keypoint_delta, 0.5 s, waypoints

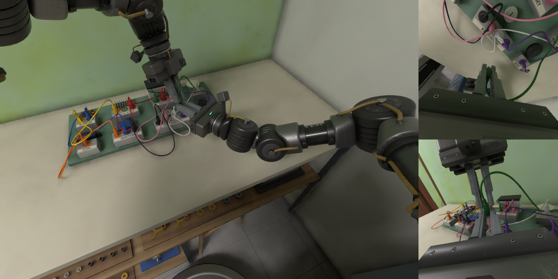R -83 397 467, -82 0 57, 57 0 82, 11. L -93 369 474, 28 94 -20, 57 0 82, 11. Base. Camera 535, 0 77 64, 100 0 0

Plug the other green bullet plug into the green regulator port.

R500500500492501489508501512 L500500500494501490507501509 B500500500
